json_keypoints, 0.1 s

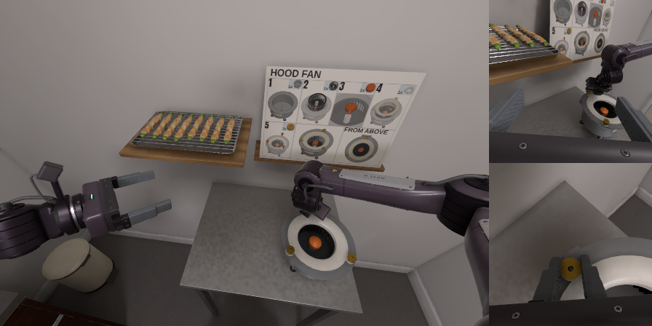R 532 -261 161, 40 -42 -82, -72 -69 0, 23. L 393 194 447, 56 -79 -22, -79 -60 14, 110. Base. Head 0 44. Camera 137 0 776, 72 0 -70, 0 -100 0
{"right": {"points": [484.1, -211.2, 259.2, 547.2, -246.1, 160.9, 516.2, -276.0, 161.1]}, "left": {"points": [325.6, 289.8, 473.5, 342.3, 155.4, 456.2, 444.6, 233.4, 437.5]}, "base": [0.0, 0.0, 0.000], "head": [0.005, 0.768]}

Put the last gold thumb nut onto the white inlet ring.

{"right": {"points": [497.5, -199.6, 258.0, 538.8, -254.9, 159.3, 521.4, -264.7, 159.6]}, "left": {"points": [325.5, 290.2, 473.2, 342.0, 155.8, 456.0, 444.4, 233.7, 437.4]}, "base": [0.0, 0.1, 0.000]}
